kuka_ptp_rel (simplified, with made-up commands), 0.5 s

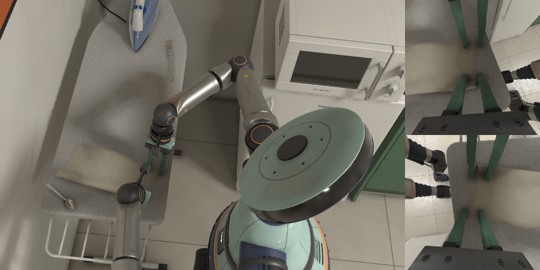R joints 72 78 -77 125 -90 73 -33, 358 -263 894, 9 26 -96, 98 -20 4, 27. L joints 84 1 -94 83 -86 56 -23, 385 -174 895, -6 -50 -86, -98 21 -5, 27. Torso joints 321. Camera 236 572 2326, -1 -57 -82, -99 -8 7

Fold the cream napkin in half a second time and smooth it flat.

R: PTP_REL {A1 0.30, A2 -1.45, A3 0.41, A4 -2.40, A5 0.46, A6 0.73, A7 -1.01}
R: GRIP(27.2)
L: PTP_REL {A1 -0.30, A2 -0.89, A3 0.73, A4 -3.54, A5 1.36, A6 0.86, A7 -3.10}
